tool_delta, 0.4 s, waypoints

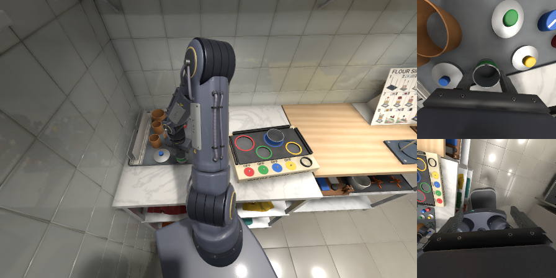R 399 254 -1, 0 100 0, 38 0 -93, 110. L -130 682 433, 0 100 -1, 93 0 -36, 57. Base. Head 68 52. Camera 717, 0 79 61, 100 0 0

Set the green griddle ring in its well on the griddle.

R500501500500500500500 L511528450500500501497 B500500500 E499500
